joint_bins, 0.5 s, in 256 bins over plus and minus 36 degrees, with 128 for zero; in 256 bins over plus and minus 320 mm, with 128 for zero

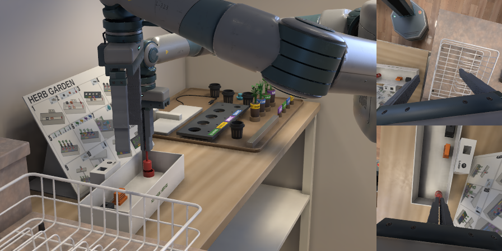R joints 83 25 -84 85 -97 93 -15, 672 -116 101, 0 -1 -100, 96 -27 0, 4. L joints 113 53 -95 87 103 -104 35, 624 400 331, 0 0 -100, 0 100 0, 128. Torso joints 722. Base. Camera 440 1409 697, 7 -94 -33, -100 -7 -2

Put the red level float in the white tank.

127 129 128 129 128 128 128 0 128 128 128 128 128 128 128 255 128 128 128 128
